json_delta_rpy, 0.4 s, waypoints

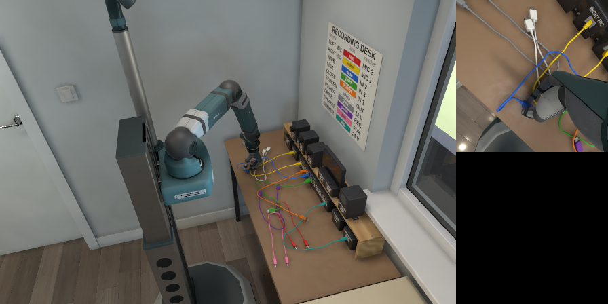R 372 384 20, -59 -5 -80, 80 9 -59, 5, tips 15 31 124, 16 58 125, 7 44 67. Base. Camera 86 -1004 1219, 11 79 -60, 98 -20 -9

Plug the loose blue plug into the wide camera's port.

{"arm": {"position": {"x": -2.2, "y": -0.6, "z": -1.6}, "rotation": {"roll": 1.1, "pitch": -1.1, "yaw": -0.9}, "grip": 0.04, "thumb": {"thumb_x": 0.8, "thumb_y": 1.9, "thumb_z": -0.2}, "index": {"index_x": -0.1, "index_y": 2.4, "index_z": 0.1}, "middle": {"middle_x": 0.0, "middle_y": -0.7, "middle_z": 3.0}}, "base": {"forward": -0.1, "left": 0.0, "turn_left": 0.0}}
